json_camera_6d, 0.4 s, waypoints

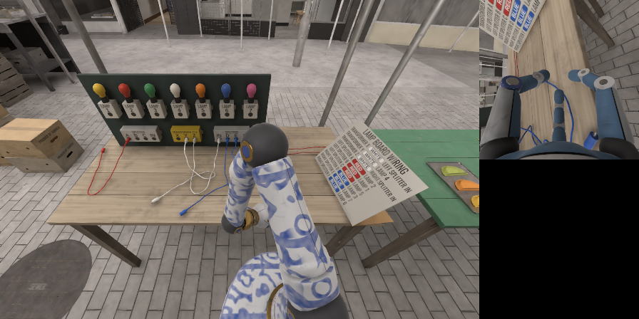R 156 220 769, 71 7 70, -48 78 41, 35, tips 0 -26 147, 22 13 146, -22 13 146. Base. Head 0 46. Camera 774, 0 -70 -72
{"arm": {"position": [0.156, 0.220, 0.769], "rotation": [0.512, 0.625, -0.589, -0.480, 0.777, 0.407], "gripper": 0.035, "thumb": [0.000, -0.026, 0.147], "index": [0.022, 0.013, 0.146], "middle": [-0.022, 0.013, 0.146]}, "base": [0.000, 0.000, 0.000], "head": [0.001, 0.799]}

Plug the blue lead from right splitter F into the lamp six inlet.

{"arm": {"position": [0.171, 0.161, 0.827], "rotation": [0.863, 0.364, -0.351, -0.284, 0.923, 0.259], "gripper": 0.035, "thumb": [0.000, -0.026, 0.147], "index": [0.022, 0.013, 0.146], "middle": [-0.022, 0.013, 0.146]}, "base": [0.000, 0.000, 0.000], "head": [0.001, 0.799]}
